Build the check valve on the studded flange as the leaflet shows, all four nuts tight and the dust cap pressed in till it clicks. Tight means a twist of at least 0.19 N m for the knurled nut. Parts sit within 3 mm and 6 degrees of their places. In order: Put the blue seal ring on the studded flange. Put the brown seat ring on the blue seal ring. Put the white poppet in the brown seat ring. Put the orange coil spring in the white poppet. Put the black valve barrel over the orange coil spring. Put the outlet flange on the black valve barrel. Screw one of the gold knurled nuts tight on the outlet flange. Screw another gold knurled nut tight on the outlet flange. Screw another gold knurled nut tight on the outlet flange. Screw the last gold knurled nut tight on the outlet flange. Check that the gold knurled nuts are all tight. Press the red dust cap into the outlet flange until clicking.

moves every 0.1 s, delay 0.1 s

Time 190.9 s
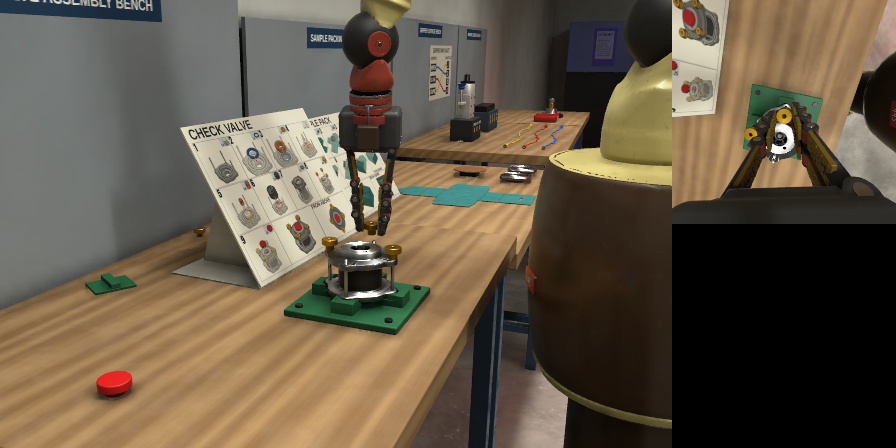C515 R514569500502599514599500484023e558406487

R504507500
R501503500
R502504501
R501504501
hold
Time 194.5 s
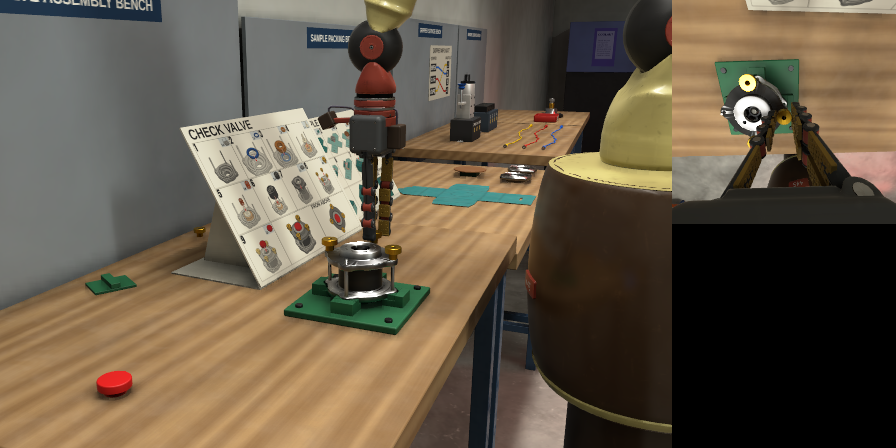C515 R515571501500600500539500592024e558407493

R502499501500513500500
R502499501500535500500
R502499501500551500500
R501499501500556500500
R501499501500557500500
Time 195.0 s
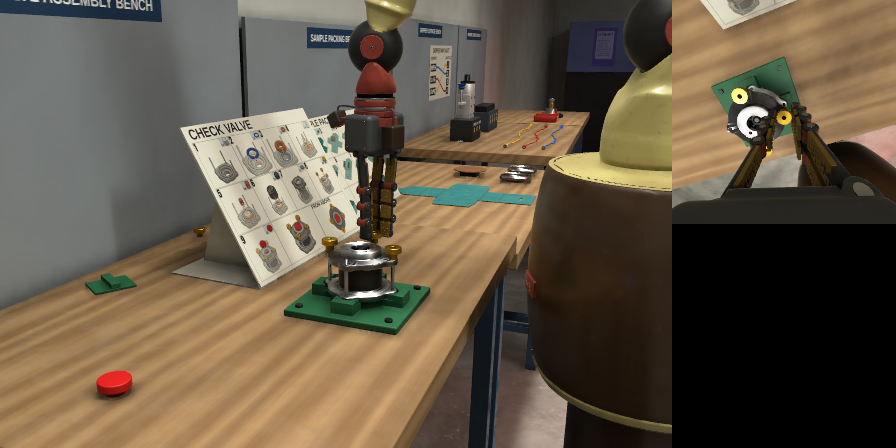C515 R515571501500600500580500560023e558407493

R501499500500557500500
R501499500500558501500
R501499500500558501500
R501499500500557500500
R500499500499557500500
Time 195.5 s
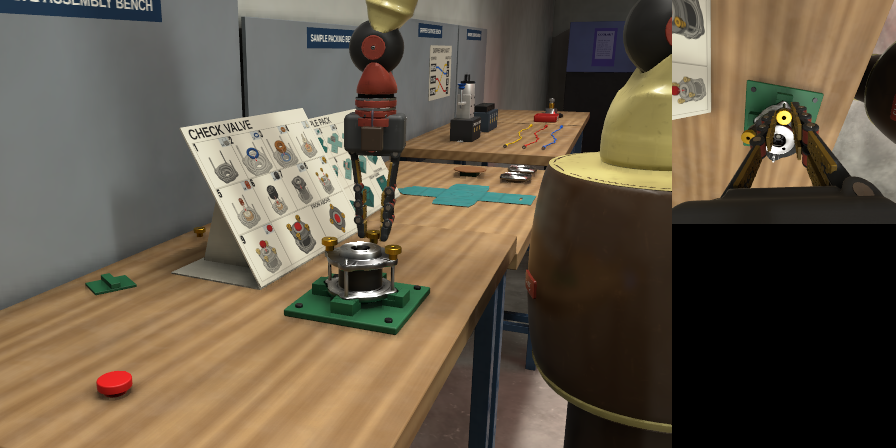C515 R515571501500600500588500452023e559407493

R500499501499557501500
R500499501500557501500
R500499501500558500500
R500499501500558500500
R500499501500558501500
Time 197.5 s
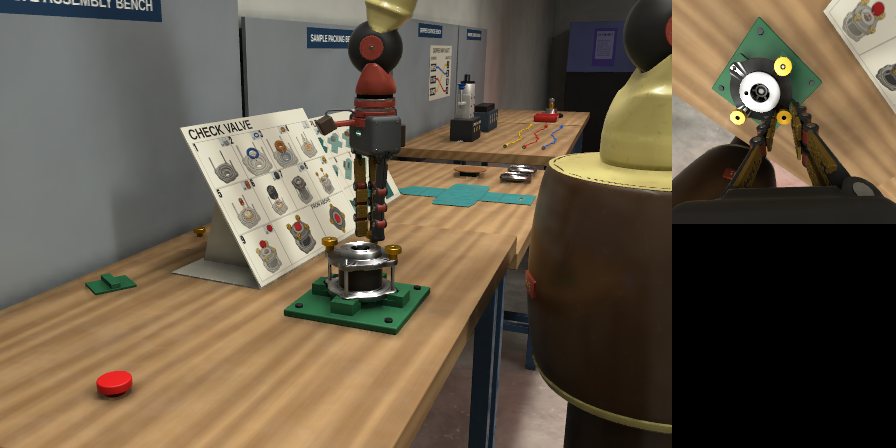C515 R515571501500600500483500599023e559408493

hold
hold
R501498501500500500511
hold
hold
hold
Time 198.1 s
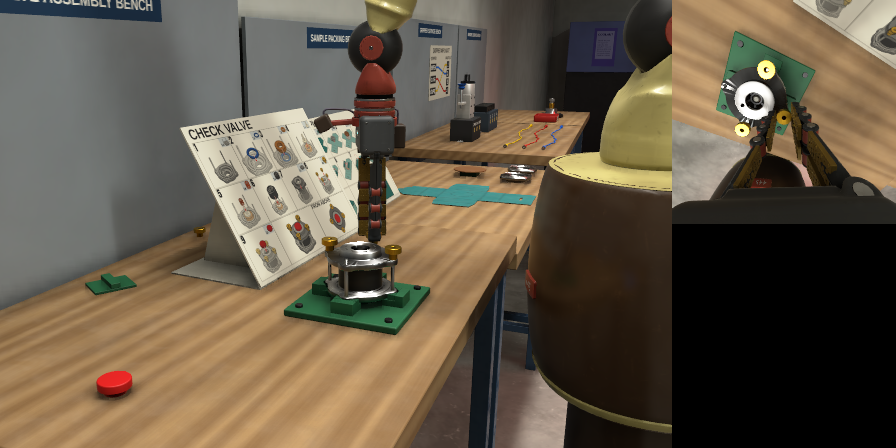C515 R515571501500600500495500600025e559408493

hold
hold
R502499501500496500500
R502499501500477501500
R501499500500456501500
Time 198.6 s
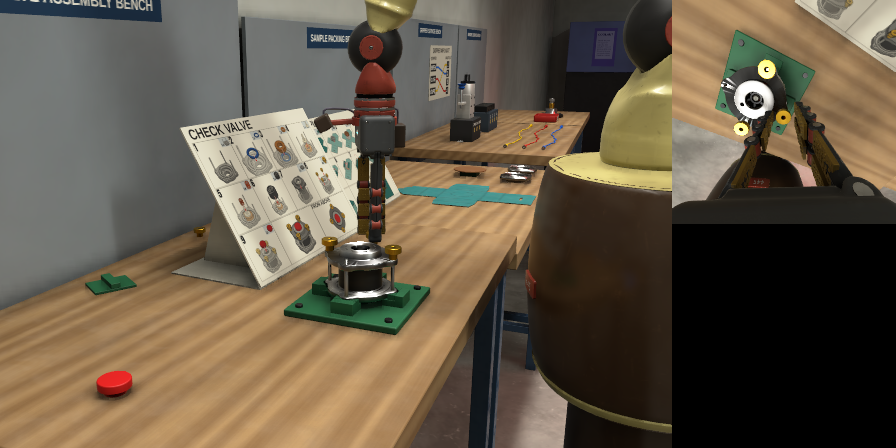C515 R515571501500600500473500596034e560408493

R501498500501445500500
R501498500501443500500
R501498501500443500500
R501499501500443500500
R501499501500443500500
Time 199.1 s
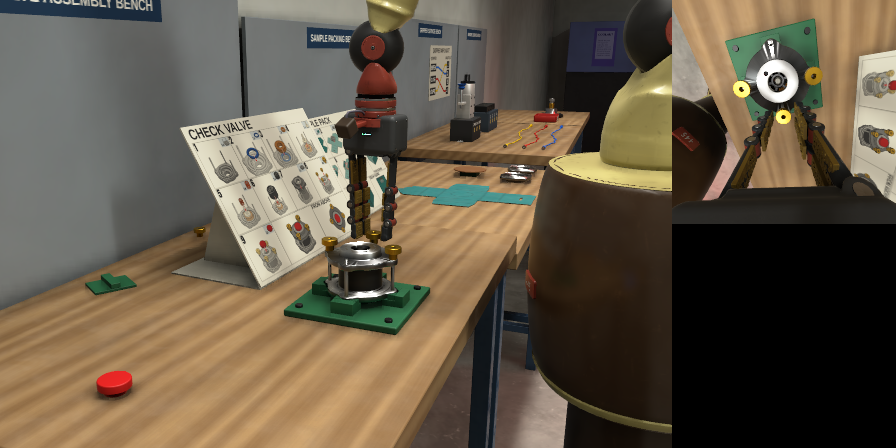C515 R515571501500600500407500536034e560408493

R501499500500443500500
R501498500500443500500
R501498500500443500500
R501498501500443500500
R501499501500443500500
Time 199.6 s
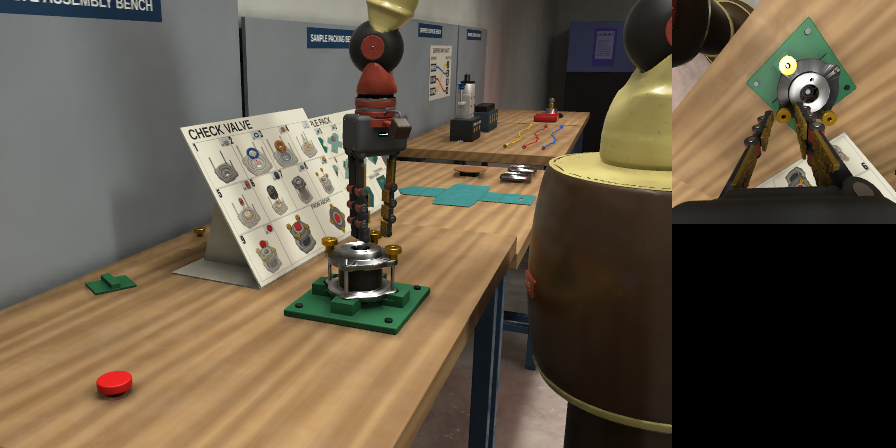C515 R515571501500600500421500438034e560408493

R501499501501443500500
R501499500501443500500
R501498500500443500500
R501498500500443500500
R501499501500443500500
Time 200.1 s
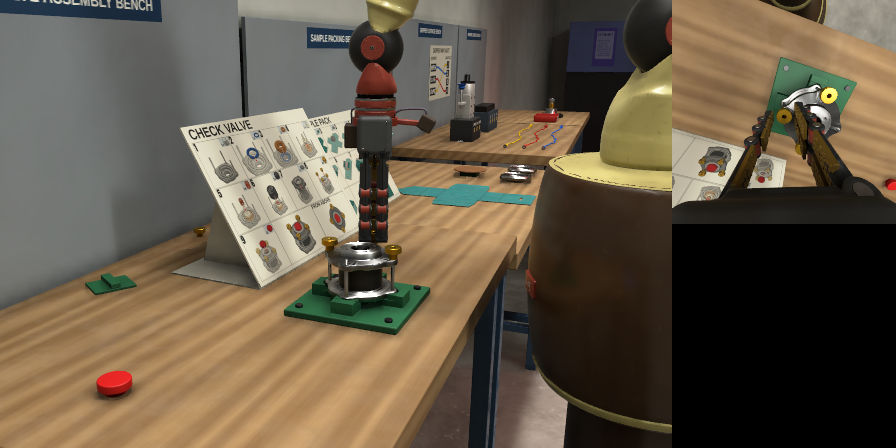C515 R515571501500600500523500403034e560408493

R501499501500443500500
R501499501500443500500
R501498500500443500500
R501498500500443500500
R501498500500443500500
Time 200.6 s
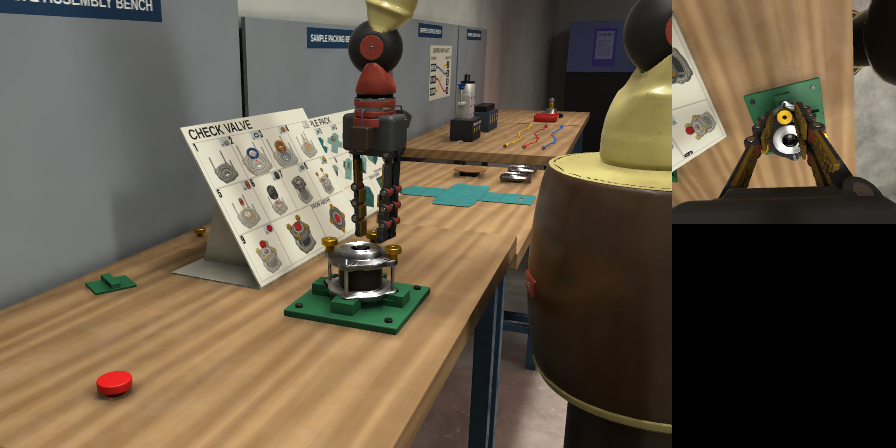C515 R515571501500600500596500471034e560408493

R501499501501443501500
R501499501500442501500
R502499500500443500500
R501498500500443500500
R501498500500443500500
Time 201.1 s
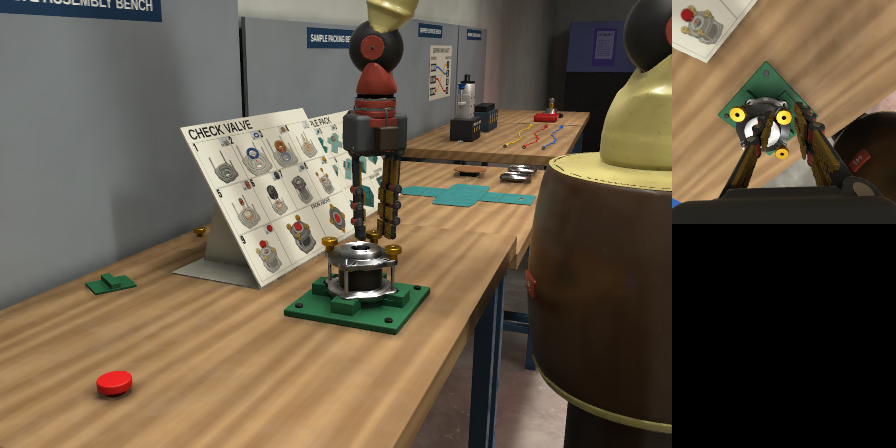C515 R515571501500600500580500560034e561408493

R501499501500447500466
R501499501500466500500
R501499500500487500500
hold
hold
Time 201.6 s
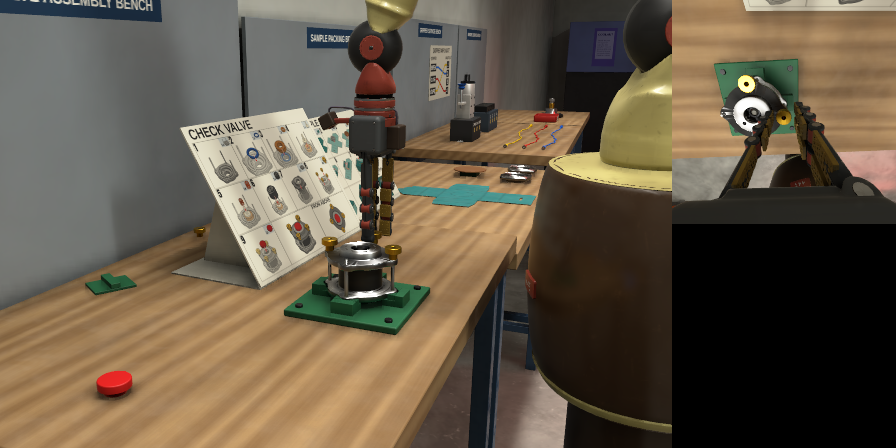C515 R515571501500600500541500591028e561408493

hold
R502498501
hold
R502498501500503500500
R502498501500523500500
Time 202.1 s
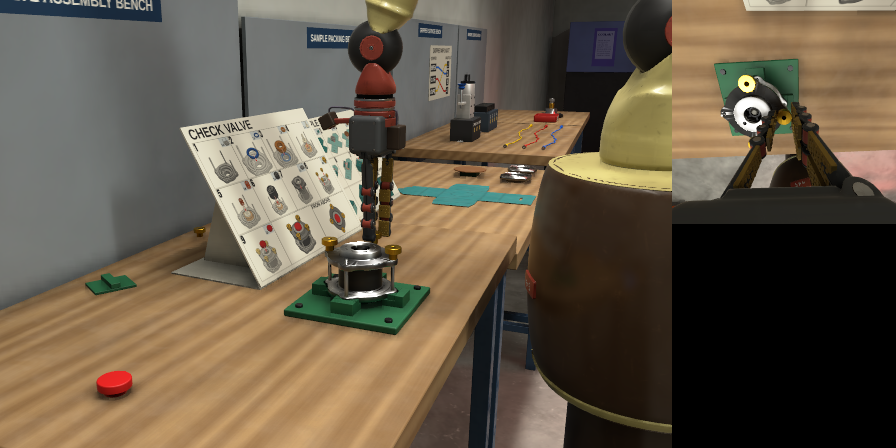C515 R515571501500600500542500591023e561408493

R502498501500544500500
R501498501500555500500
R501498501500557500500
R501498501500558500500
R501498500500558500500
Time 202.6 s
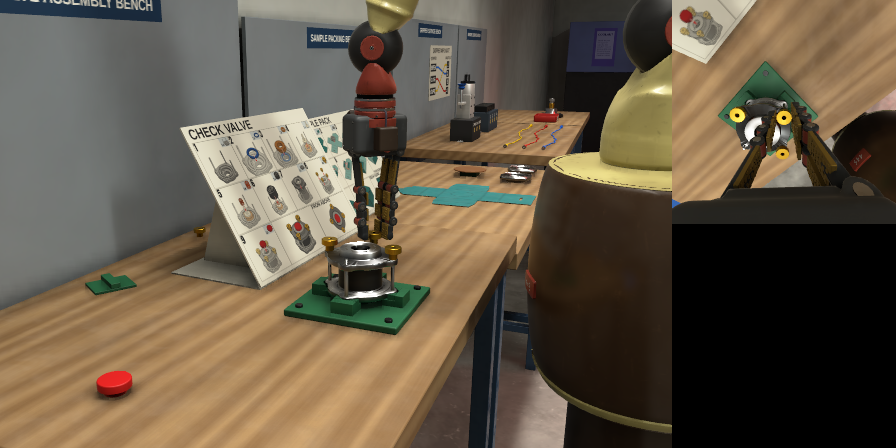C515 R515571501500600500598500521023e561408493

R501498500500557500500
R501498500500557501500
R501498500500557501500
R500498500500558500500
R500498501499558500500
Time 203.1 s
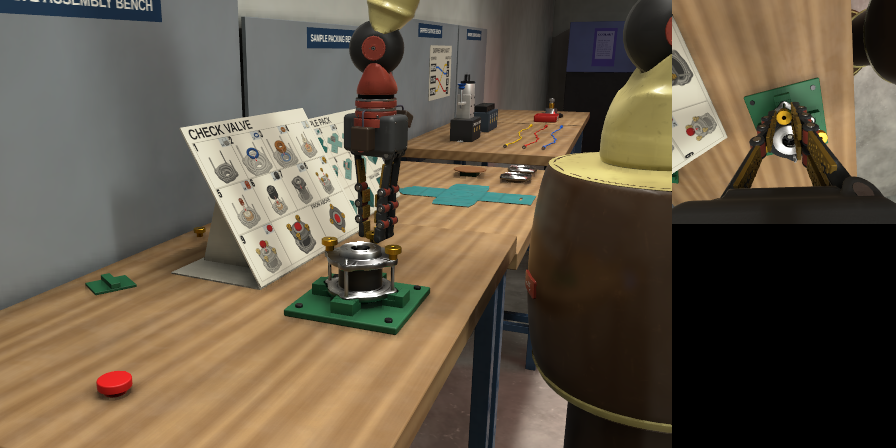C515 R515571501501600500567500426023e561408493

R500498501499557501500
R500498501500557501500
R500498501500557500500
R500498501500558501500
R500498501500558501500
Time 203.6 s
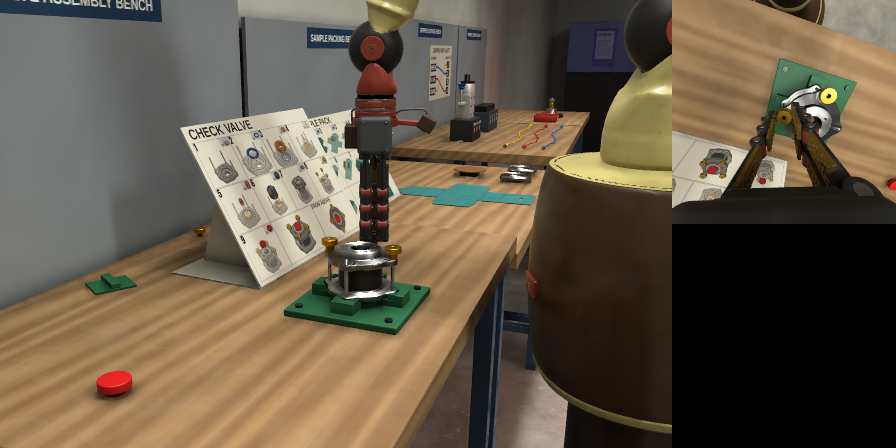C515 R515571501501600500470500405023e561408493

R500498501500557501500
R500498502500557500500
R500498502500558501500
R500498502500558501500
R500498502500557501500
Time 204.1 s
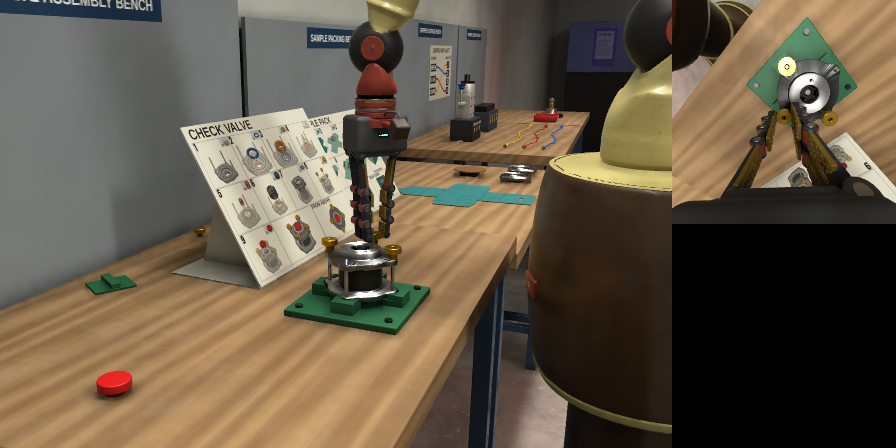C515 R515572501500600500403500478023e561409493

R500498502500557500500
R500498502500557500500
R501498502500558501500
R501498502500558501500
R501498502500557500500
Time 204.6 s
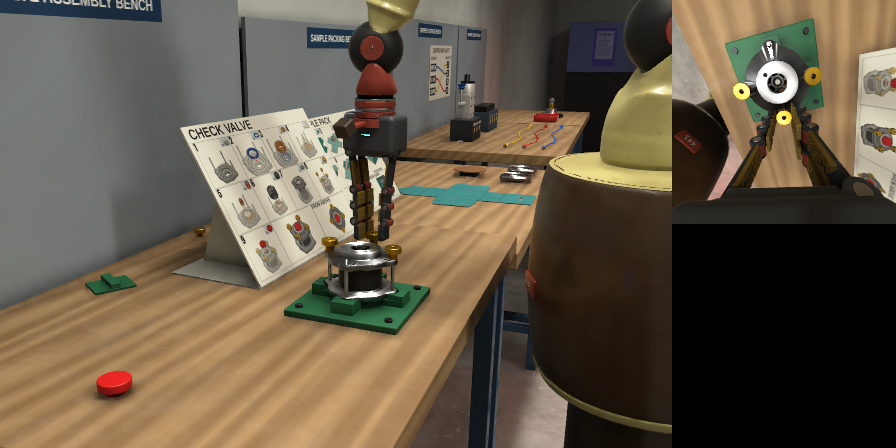C515 R515572501500600499432500573023e561409493

R501498502500557500500
R501497502500554500500
R501497502500534500500
R501497502500513500500
hold
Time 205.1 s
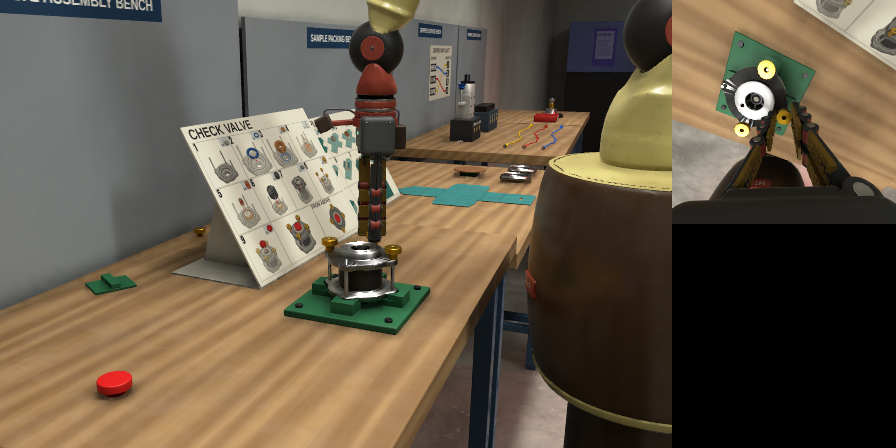C515 R515572501500600500497500600023e562409493

hold
R501497501500499500511
hold
hold
hold
R502499501
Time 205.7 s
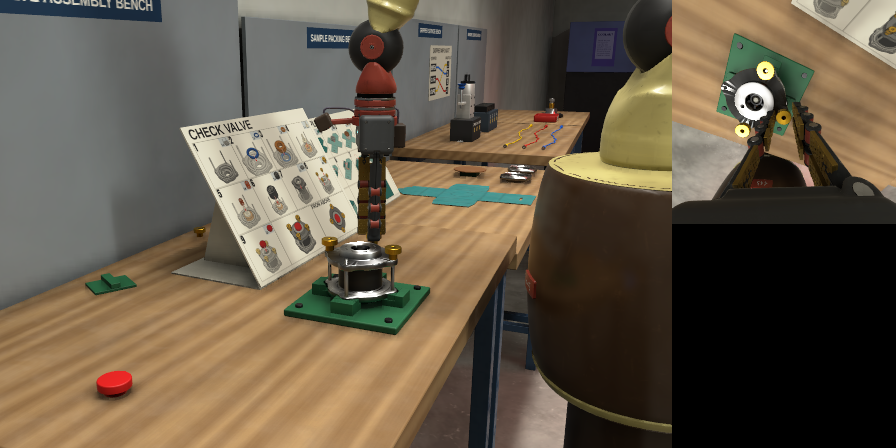C515 R514571501500600500496500600034e562408493

hold
R502499500500496500500
R502499500500477500500
R501499500501456500500
R501499501501445500500
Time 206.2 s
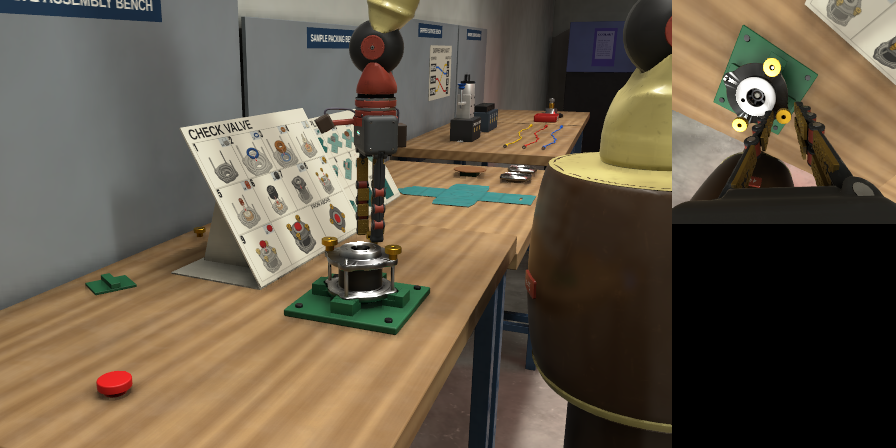C515 R515571501500600500456500590034e562409493

R501498501500443500500
R501498501500443500500
R501498500500443500500
R501499500500443500500
R501499500500443500500
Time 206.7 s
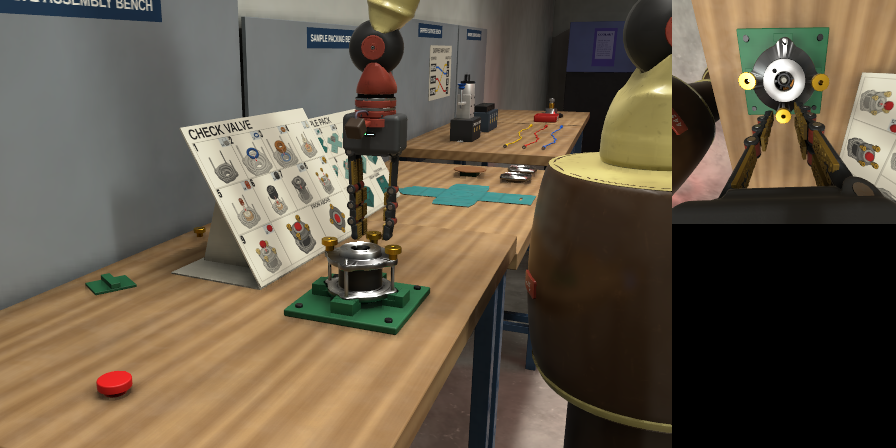C515 R515571501500600500402500518034e562409493

R501499501500443500500
R501498501500442500500
R501498501500442500500
R501498500500443500500
R501499500501443500500
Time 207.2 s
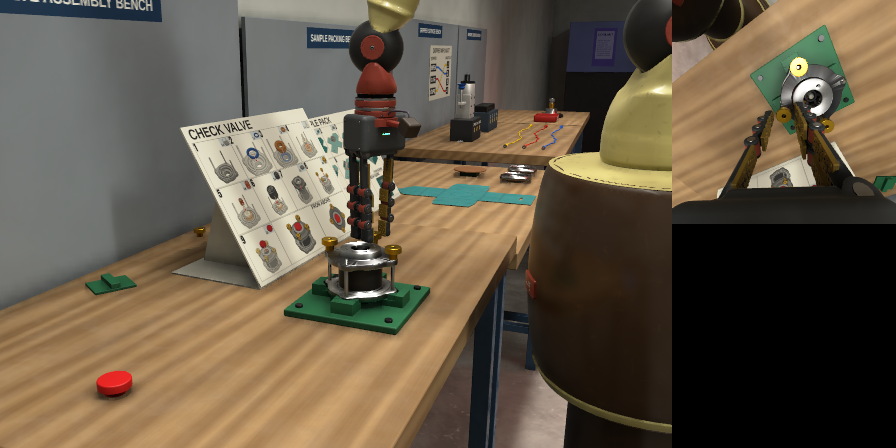C515 R515571501500600500443500418034e562409493

R501499501501443500500
R501499501500443500500
R501498500500443500500
R501498500500443500500
R502498500500442500500
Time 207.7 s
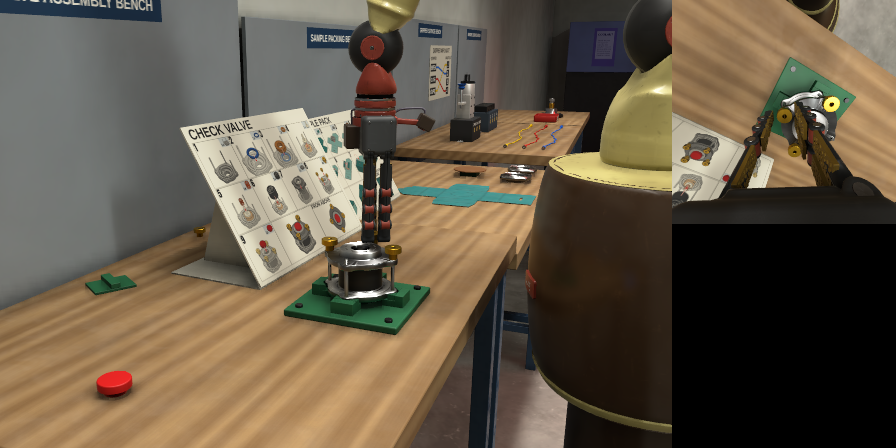C515 R515571501500600500542500409034e562409492

R501499501500442500500
R501499501500443500500
R501499501500443500500
R501498500501443500500
R501498500501443501500
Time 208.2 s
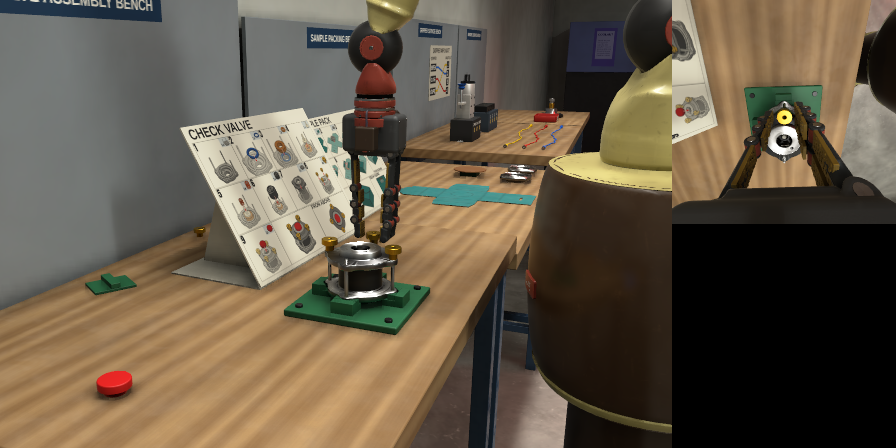C515 R515571501500600500598500481034e562409493

R501499500500443500500
R502499501500443500500
R501499501500442500500
R501498500500442500500
R501498500500447500466
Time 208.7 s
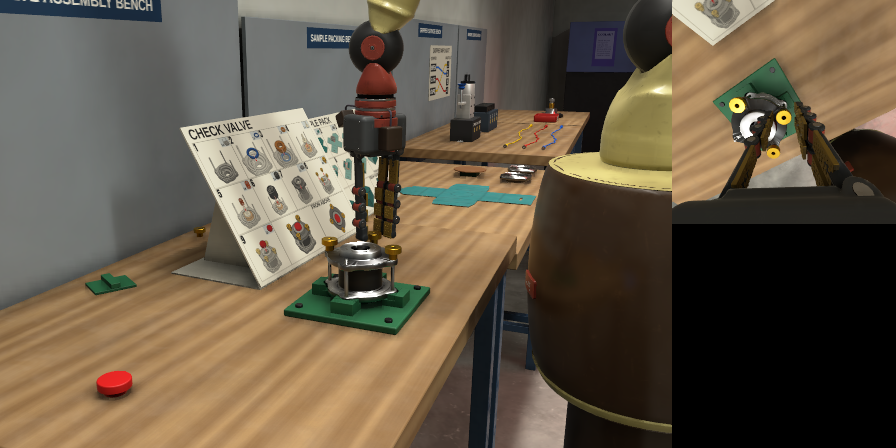C515 R515571501500600500558500581034e562409492

R501498500500466500500
R501499501500487500500
hold
hold
hold
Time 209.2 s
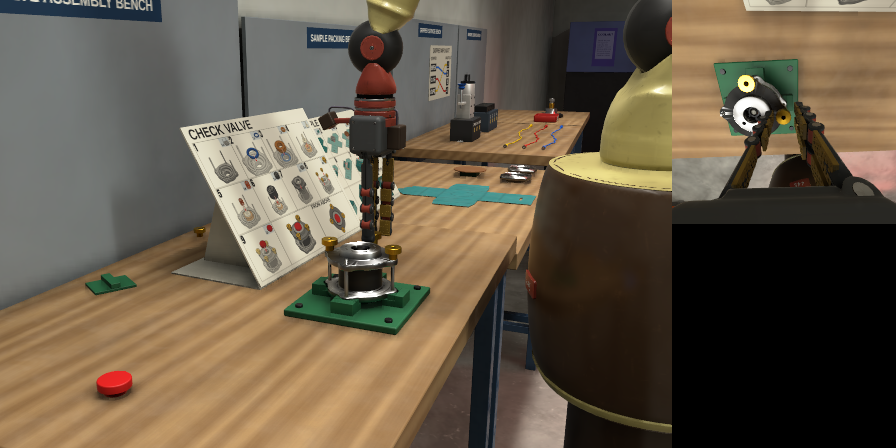C515 R515571501500600500540500591028e562409493

hold
R502498501
R502498501500504500500
R502498501500523500500
R502498501500544500500
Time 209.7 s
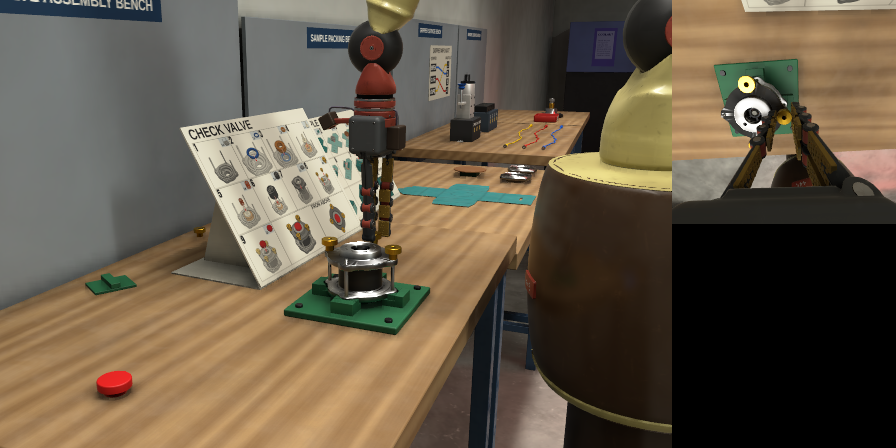C515 R514571501500600500552500585023e562409492

R502498501500555500500
R502498501500557500500
R502498500500557500500
R501498500499558500500
R501498500499558501500
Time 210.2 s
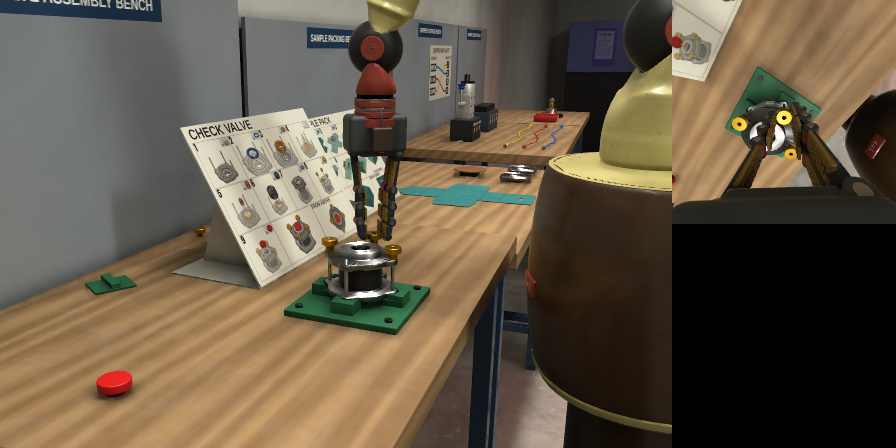C515 R515571501500600500599500490023e562409492

R501498500500557501500
R501498500500557500500
R500498500500557500500e494500501
R500498500499557500500
R500498500499558501500
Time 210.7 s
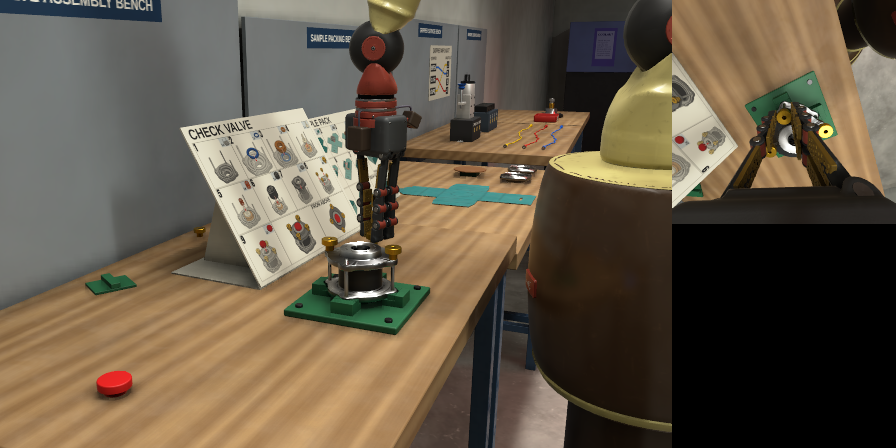C515 R515571501501600500542500409023e561409493

R500498500500558501500
R500498501500557501500
R499498501500557500500
R499498501500558501500
R499498501500558501500
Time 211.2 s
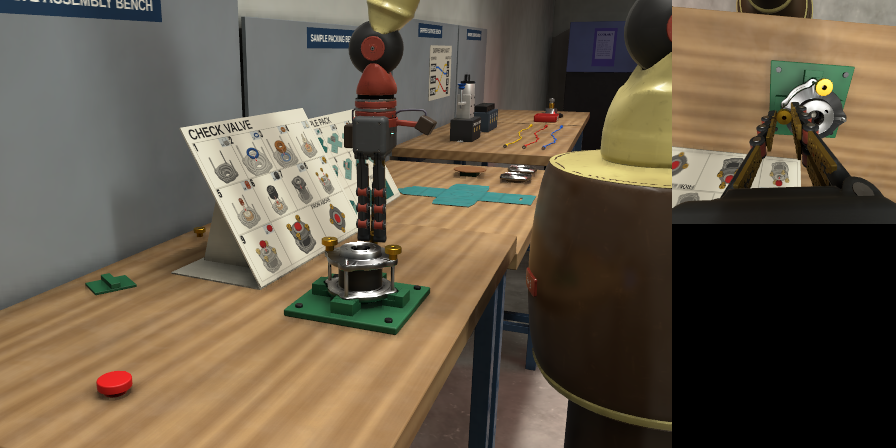C515 R515572501501600500442501418023e562409492

R499498502500557501500
R500498502500557501500
R500498502500557501500
R500498502500557501500
R500498502500558501500
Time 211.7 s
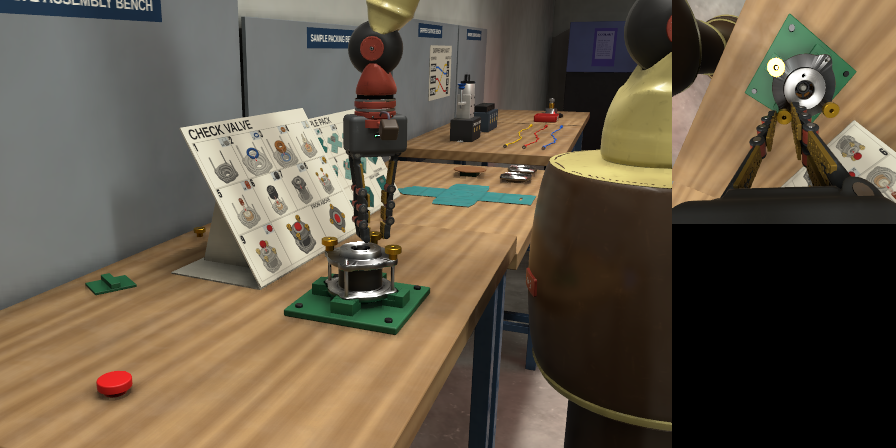C515 R515572501501600500400501497023e562409493

R500497502500558501500
R501497502501557501500
R501497502501557500500
R501497502500557500500
R501497502500558500500
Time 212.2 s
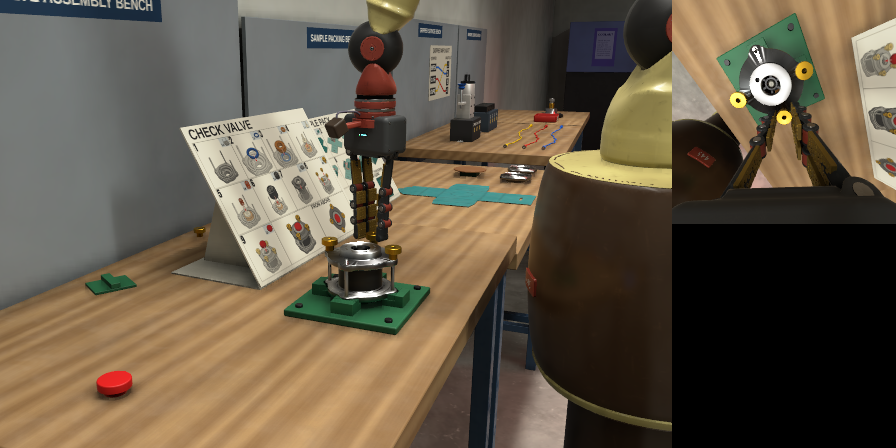C515 R515572501500600500447500585023e562409493

R501497502500554500500
R501497502500534500500
R502497502500513500500
hold
hold
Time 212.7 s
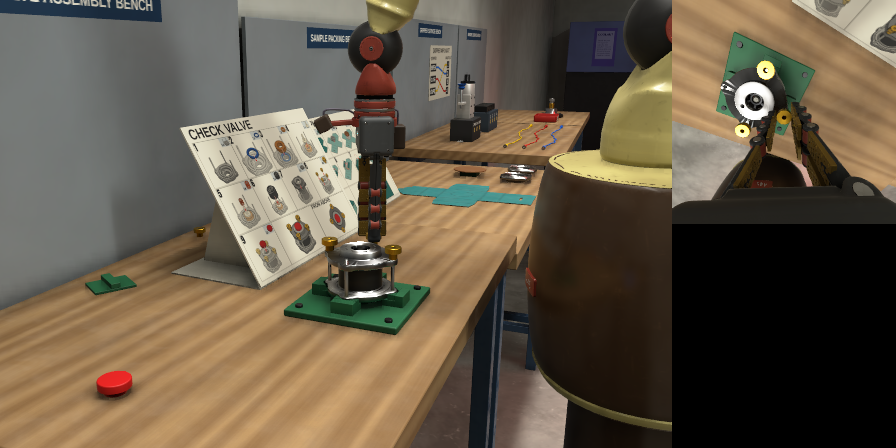C515 R515572501500600500497500600023e562409493

R502497502500500500511
hold
hold
hold
hold
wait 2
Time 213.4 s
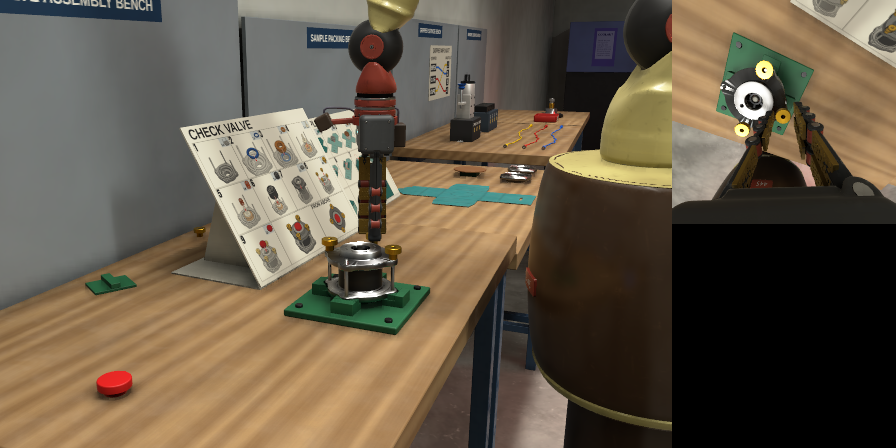C515 R515571502500600500497500600034e562409493

hold
R501499500500496500500
R501499500500476500500
R501499500500455501500
R501499500500445501500
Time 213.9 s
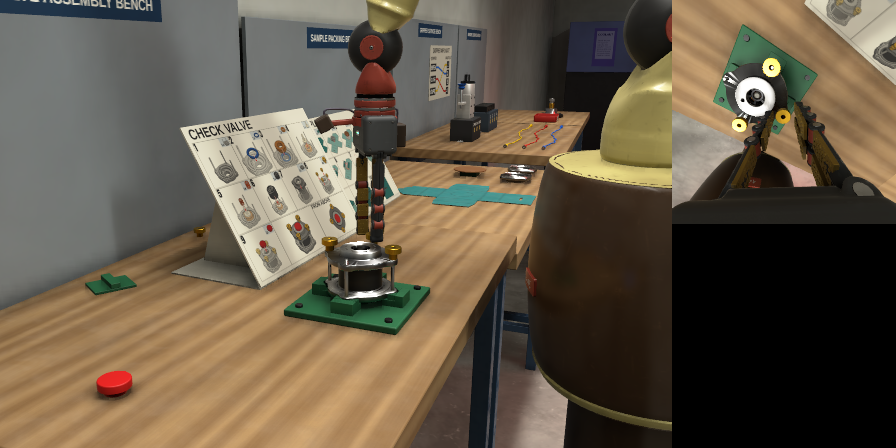C515 R515571501500600500455500589034e562409493

R502499500500443500500
R501499501501443500500
R501499501501443500500
R501498500500443500500
R501498500500443500500
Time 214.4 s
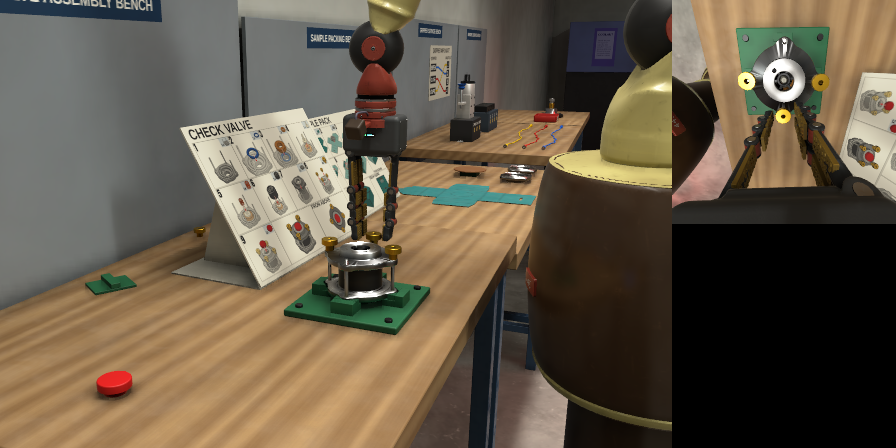C515 R515571501500600500400500507034e562409492

R501498501500443500500
R501499501500443500500
R501499501500443500500
R501499500500442500500
R501498500500442500500
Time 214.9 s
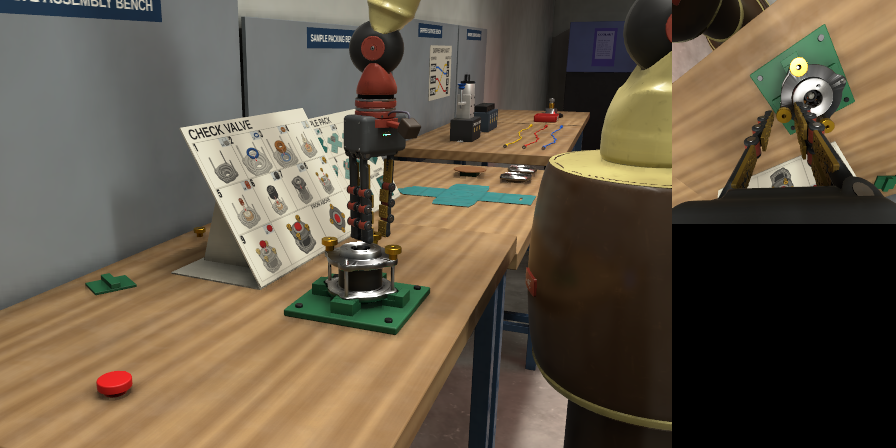C515 R515572501500600500435500424034e562409493

R501498501501443500500
R501499501501443500500
R501499500500443500500
R501498500500443500500
R501498501500443500500
